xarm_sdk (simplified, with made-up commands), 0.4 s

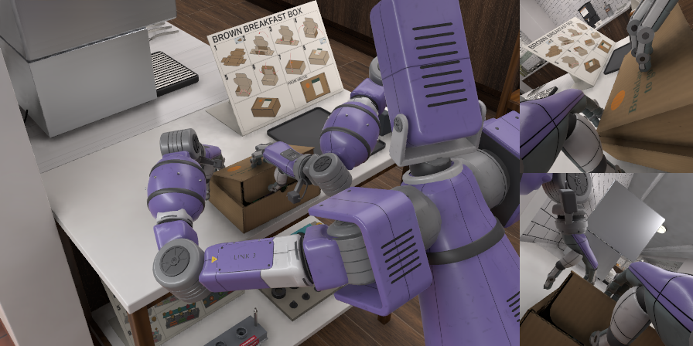R 484 85 974, 55 3 -84, 84 5 55, 52, tips 15 14 124, 21 81 125, 4 82 125, -13 79 122. L 590 165 924, 5 -7 -100, -61 79 -9, 74, tips 15 -2 125, 21 -90 126, 4 -91 126, -13 -91 121. Base. Camera -370 709 1783, 65 -46 -60, -59 -81 -2
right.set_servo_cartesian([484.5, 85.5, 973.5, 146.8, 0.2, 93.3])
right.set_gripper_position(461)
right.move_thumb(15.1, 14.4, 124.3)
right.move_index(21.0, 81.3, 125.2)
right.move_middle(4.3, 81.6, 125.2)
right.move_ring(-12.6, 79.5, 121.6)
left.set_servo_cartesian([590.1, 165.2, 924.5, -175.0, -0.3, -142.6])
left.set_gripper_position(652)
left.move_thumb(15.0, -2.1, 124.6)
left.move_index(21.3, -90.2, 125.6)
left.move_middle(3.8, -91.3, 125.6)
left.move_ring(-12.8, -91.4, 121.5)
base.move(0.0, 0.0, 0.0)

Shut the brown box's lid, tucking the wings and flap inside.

right.set_servo_cartesian([453.3, 82.4, 966.6, 164.6, 0.0, 93.4])
right.set_gripper_position(479)
right.move_thumb(15.0, 13.5, 124.3)
right.move_index(21.0, 83.0, 125.3)
right.move_middle(4.3, 82.9, 124.4)
right.move_ring(-12.6, 80.2, 121.6)
left.set_servo_cartesian([595.0, 164.8, 924.4, -175.1, -0.2, -142.9])
left.set_gripper_position(648)
left.move_thumb(15.0, -2.2, 124.6)
left.move_index(21.8, -89.9, 125.7)
left.move_middle(4.5, -91.3, 125.6)
left.move_ring(-12.7, -91.5, 121.5)
